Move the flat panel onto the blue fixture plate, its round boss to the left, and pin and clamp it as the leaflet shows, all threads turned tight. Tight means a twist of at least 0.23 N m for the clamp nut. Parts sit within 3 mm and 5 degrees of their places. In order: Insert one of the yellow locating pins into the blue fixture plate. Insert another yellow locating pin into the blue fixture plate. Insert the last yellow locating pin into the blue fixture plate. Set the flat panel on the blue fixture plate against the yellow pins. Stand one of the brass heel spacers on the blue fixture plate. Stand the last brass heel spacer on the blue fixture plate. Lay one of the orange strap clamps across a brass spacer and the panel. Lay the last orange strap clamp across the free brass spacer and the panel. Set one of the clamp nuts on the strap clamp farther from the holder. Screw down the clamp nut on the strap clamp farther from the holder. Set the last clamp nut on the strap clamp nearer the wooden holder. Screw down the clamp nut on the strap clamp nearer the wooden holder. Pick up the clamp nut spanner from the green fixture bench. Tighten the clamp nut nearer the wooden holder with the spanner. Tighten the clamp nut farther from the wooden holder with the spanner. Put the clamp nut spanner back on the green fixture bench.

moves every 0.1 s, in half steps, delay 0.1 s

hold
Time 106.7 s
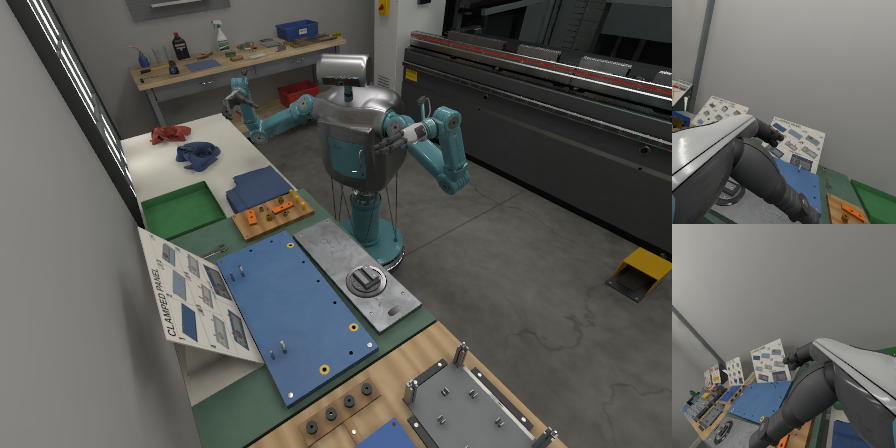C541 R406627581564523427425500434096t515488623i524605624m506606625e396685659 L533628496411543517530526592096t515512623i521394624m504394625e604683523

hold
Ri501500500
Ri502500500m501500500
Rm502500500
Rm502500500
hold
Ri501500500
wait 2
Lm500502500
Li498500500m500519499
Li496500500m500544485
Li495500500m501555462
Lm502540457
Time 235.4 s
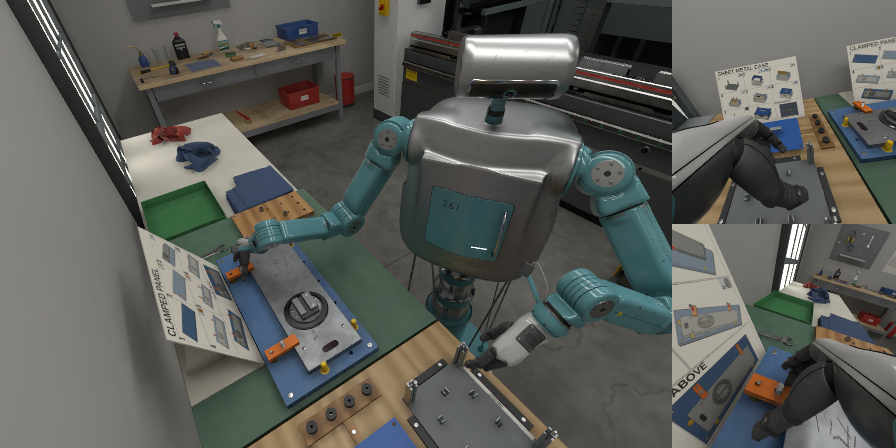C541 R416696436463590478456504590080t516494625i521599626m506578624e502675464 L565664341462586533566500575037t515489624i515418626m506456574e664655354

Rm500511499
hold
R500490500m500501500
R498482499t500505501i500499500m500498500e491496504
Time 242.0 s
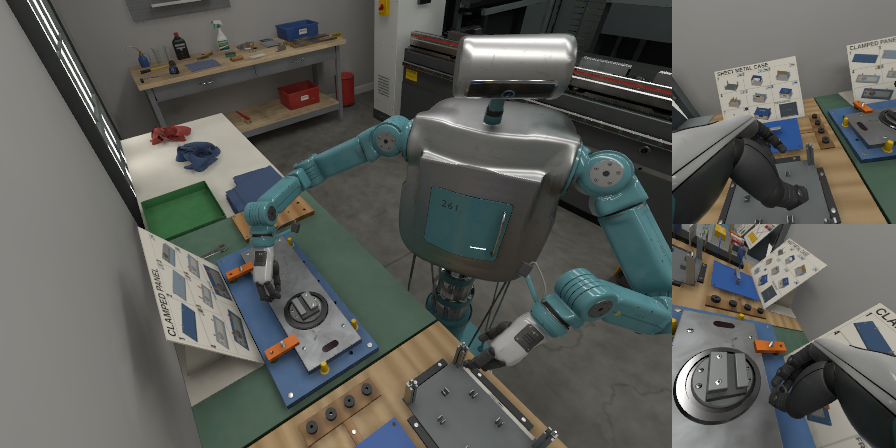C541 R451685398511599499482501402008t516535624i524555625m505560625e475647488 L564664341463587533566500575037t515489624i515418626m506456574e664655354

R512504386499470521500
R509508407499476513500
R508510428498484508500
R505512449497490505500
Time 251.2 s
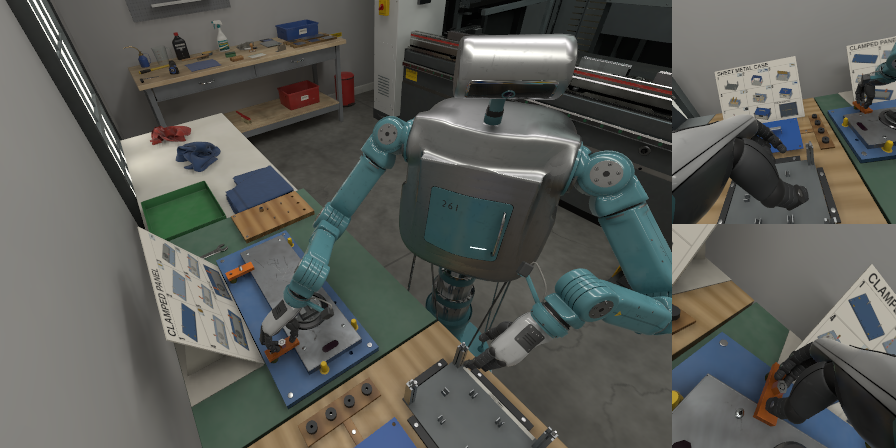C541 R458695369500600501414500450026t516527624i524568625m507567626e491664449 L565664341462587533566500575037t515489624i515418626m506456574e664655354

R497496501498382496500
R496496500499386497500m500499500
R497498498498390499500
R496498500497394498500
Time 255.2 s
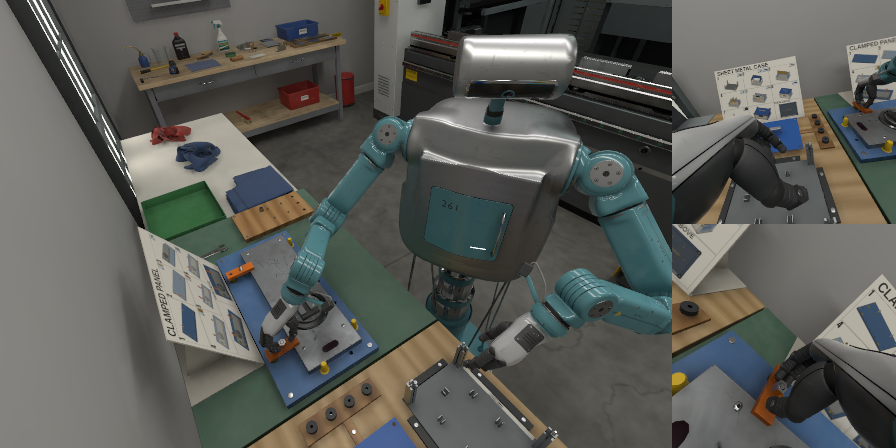C541 R458695369500600501422501438025t516528624i523568624m507567625e488663453 L565664341462587533566500575037t515489624i515418626m506456574e664655354

R499498502498382499500
R497498501498388499500
R496498500498390499500i500499500e465452484
R497498498498392499500
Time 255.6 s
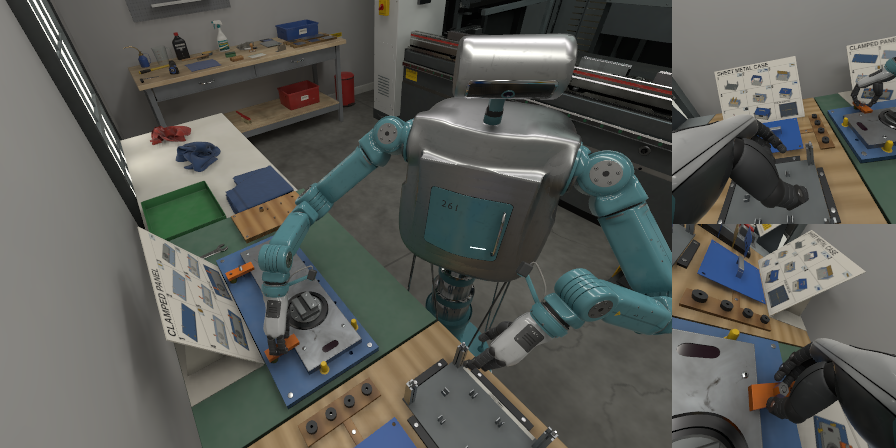C541 R458695369500600501494501400024t515528624i524567626m507567625e478655461 L564664341462587533566500575037t515489624i515418626m506456574e664655354

R497498498498390499500
R499500497499396497500t500501500i500497500m500497500
R501498498498430499500t500504500i500495500m500495500
R503496499498466499500i500495500m500495500
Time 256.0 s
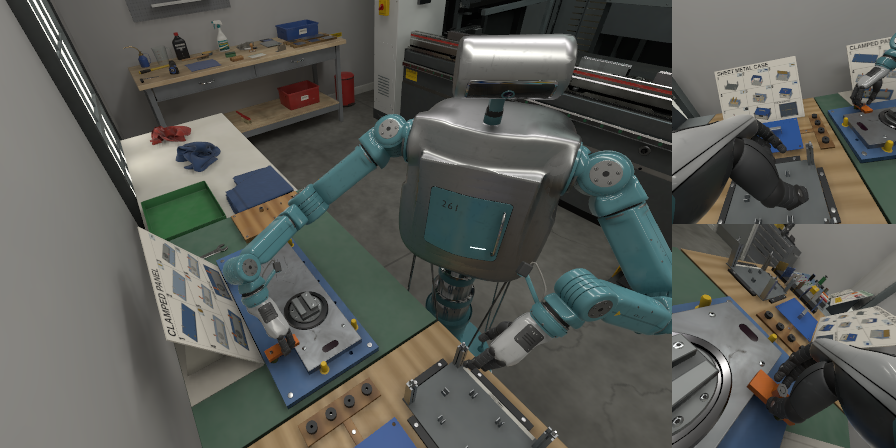C541 R458695369500600500563500422022t516528624i524565626m507565625e476646448 L564664341463587533566500575037t515489624i515418626m506456574e664655354

Ri500494500m500495500
Rt500498500i500494500m500494500
Ri500494500m500499500
Ri500494500m500500499
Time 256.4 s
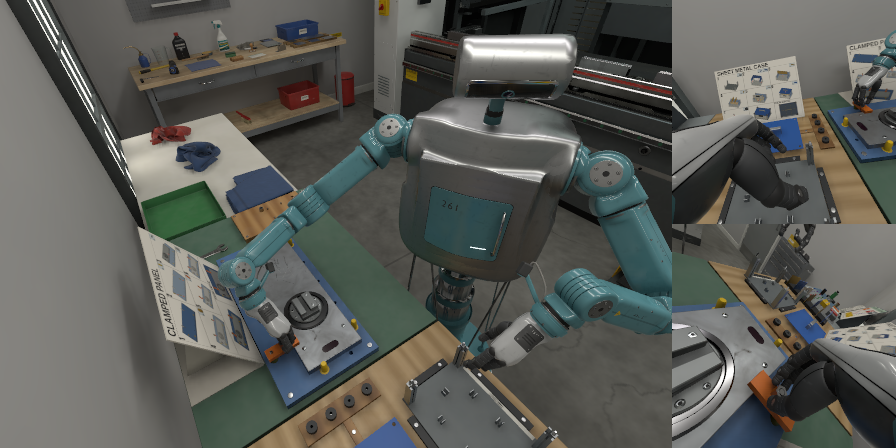C541 R458694369501600500569499428015t516529624i524558626m507560626e476644443 L565664341462587533566500575037t515489624i515418626m506456574e664655354

Ri500494500
R497502501502524501500t500503500i500498499m500496499
R497502501502566501500t500509498i499497498m499493498
R498502503500598500500t501513497i498496497m499492497
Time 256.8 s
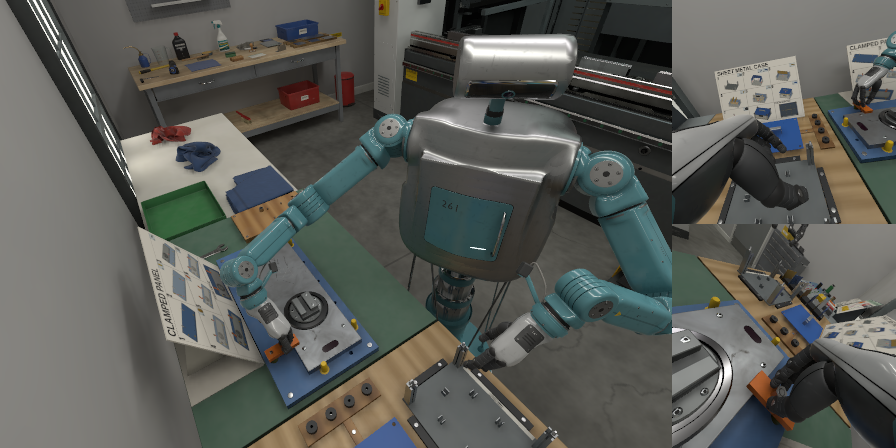C541 R458695369500600501553501415011t516531624i524554626m507559626e476647449 L565664341462587533566500575037t515489624i515418626m506456574e664655354

R498500503499608502500i498495498m499492497e505540585
R498500503499608502500i499495498
R498500503500608500500t500506498m500490496
R498500503500608500500
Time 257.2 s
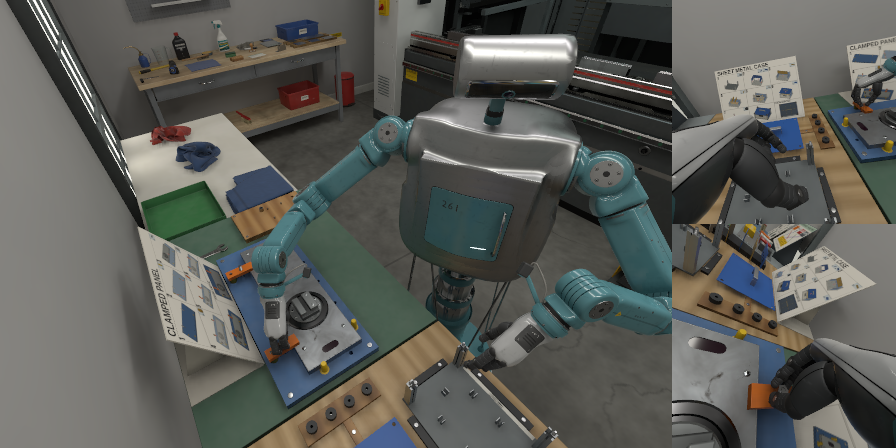C541 R459695368500600501479501402007t516535623i524554625m506561626e478654462 L565664341462587533566500575037t515489624i515418626m506456574e664655354

R500502504500614500500
R499502506500620500500m499490496
R500502507502624501500
R500500507503626502500t499504499
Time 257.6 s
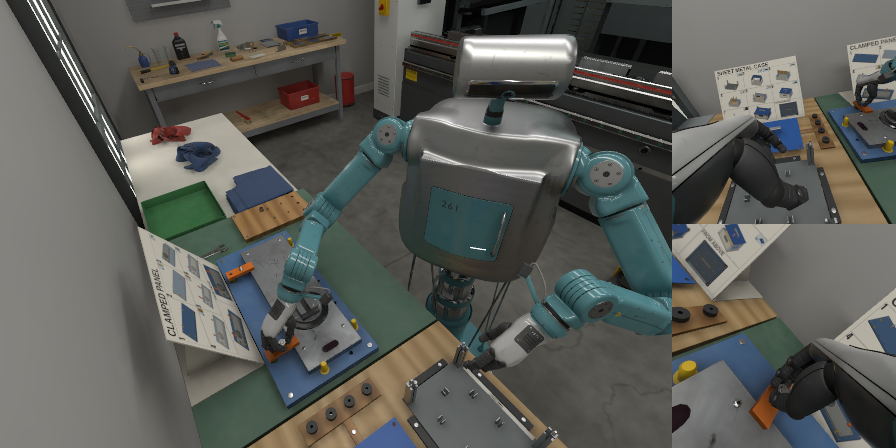C541 R458695368501600499420501441008t516536623i524554625m507562626e484660457 L564664341463587533566500575037t515489624i515418626m506456574e664655354

R502502508503626502500m499488495
R503502507503626499500i498493497
R505500508503624499500
R508500507504620500500
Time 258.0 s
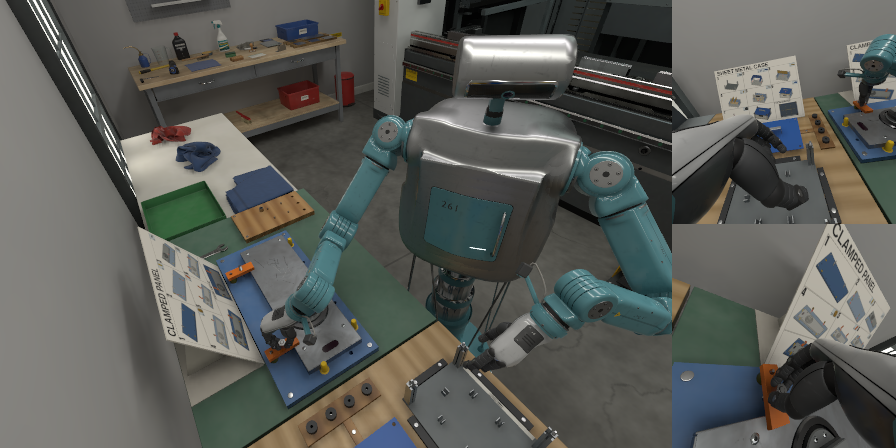C541 R457695368501600498403501526008t517535623i525555625m506560626e496662435 L564664341463587533566500575037t515489624i515418626m506456574e663655354

R510500506504592500500t499503499i499497499m500496498
R511500504504548500500t499501499i500501500m500501500
R510500503503490499500t499500500m500502500
R507500504500434500500t499499500i499500500m500503501e480550565
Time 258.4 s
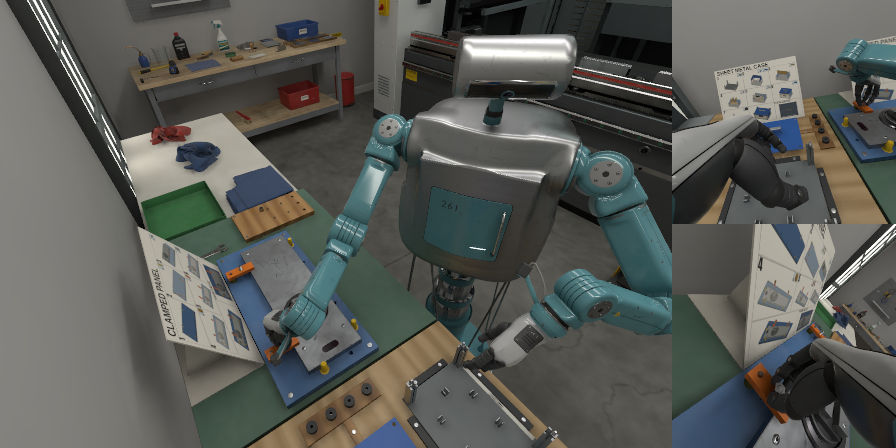C541 R458695368500600500429500570011t517533623i526558626m506560626e503651418 L564664341463587533566500575037t515489624i515418626m506456574e663655354

R505502503500398500500t499498500i499499499m500503500e464564600
R505502503500382500500t500497500i499500499m500504500
R503502502501376498500t499494500i500507498m500505499
R502500501501376498500t499496500i499506498m500503499
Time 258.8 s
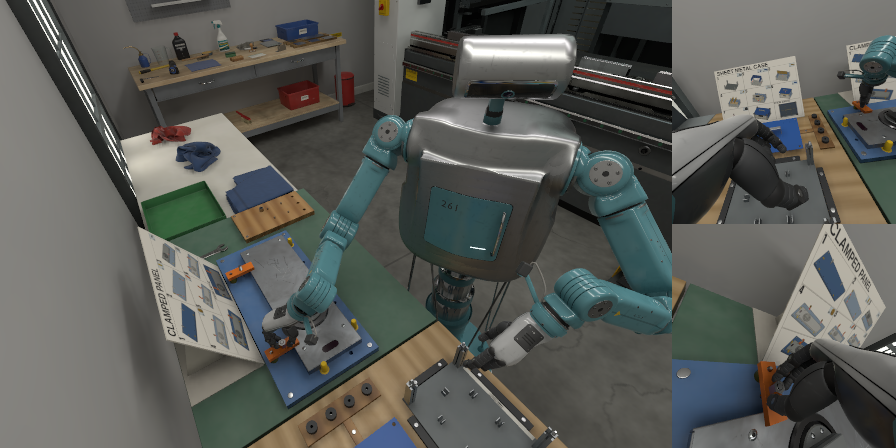C541 R458695369500600500400500505018t517530624i526563626m506565626e496662435 L564664341463587533566500575037t515489624i515418626m506456574e664655354

R502500501498378499500t499498501i498505499e440490604
R499498502498378499500i498502500
R499500502499380497500i499499501
R497498501498384496500t499500500
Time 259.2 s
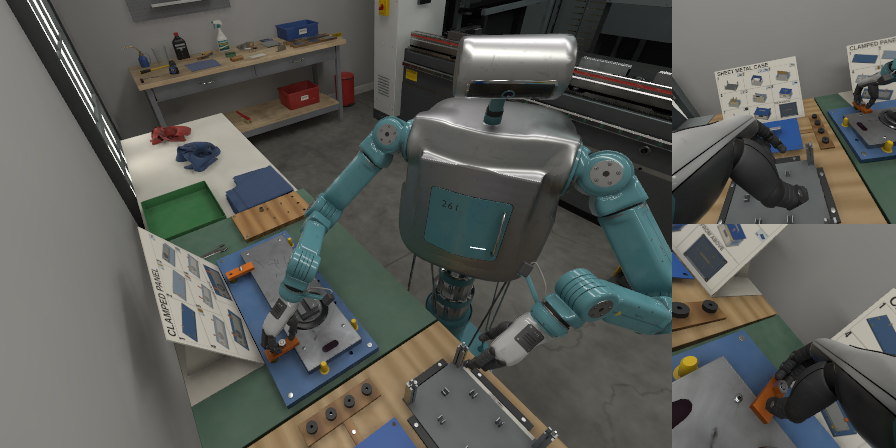C541 R459695369499600502433501425026t516527624i524568625m506567625e485661456 L565664341462587533566500575037t515489624i515418626m506456574e664655354

R497498498497388498500m500499500
R497498498497394498500
R494498499498398499500
R494498499499396497500
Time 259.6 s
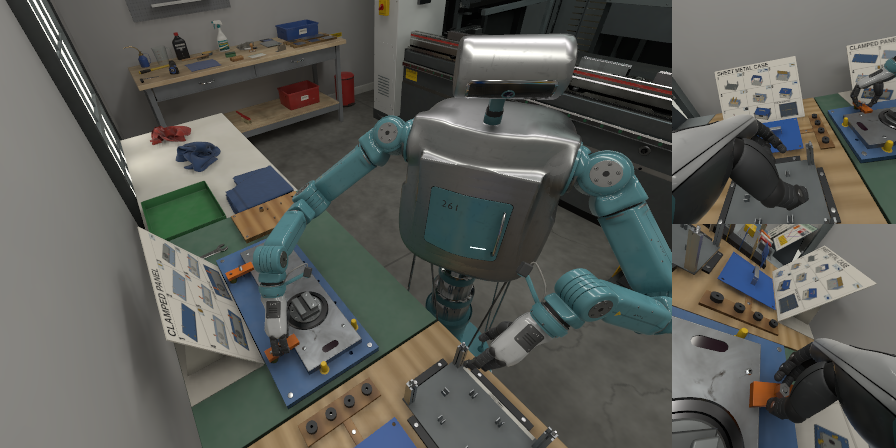C541 R458695369499600501507501400025t515527624i524567626m506566625e477653461 L565664341462587533566500575037t515489624i515418626m506456574e664655354

R497498498499392497500i500499500
R500496496498414499500t500505500i500494500m500495500
R502496497498452499500
R502498501500482500500t500505500i500494500m500495500
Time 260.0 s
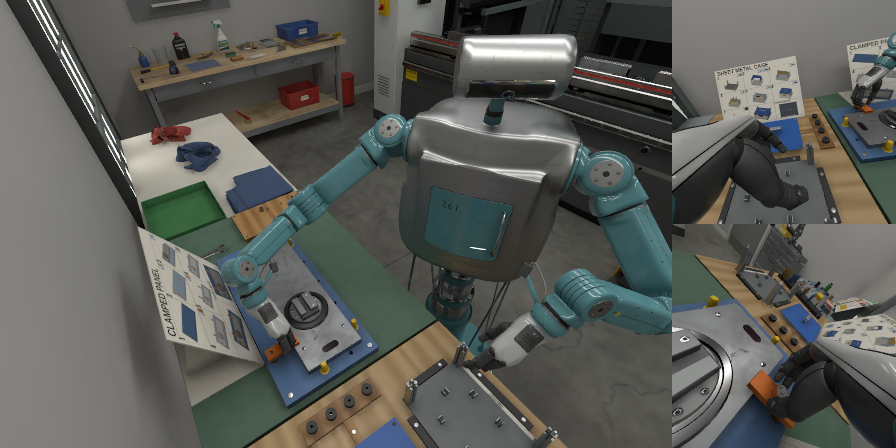C541 R458695369500600500566500425019t515529624i524563626m506564625e476645446 L564664341463587533566500575037t515489624i515418626m506456574e664655354

Rt500499500i500494500m500495500
Rt500499500i500494500m500495500
Ri500494500m500500499
Ri500494500m500501499
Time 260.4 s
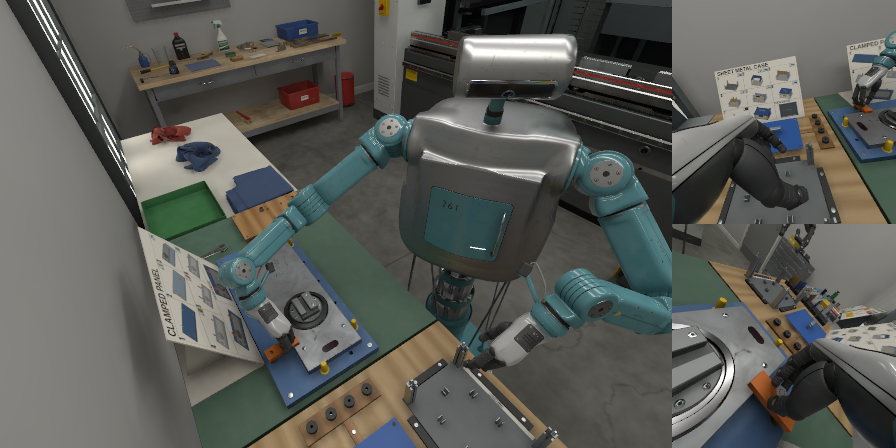C541 R458695369501600500569500428014t515529625i524556626m506560626e476644443 L565664341462587533566500575037t515489624i515418626m506456574e664655354

R497502501500510500500t501505499i500498499m500496499
R497502501502550501500t501510498i499497498m500493499
R499502502502588501500t501508498m500494498
R500502504500604500500t501508497i499497498m500494497
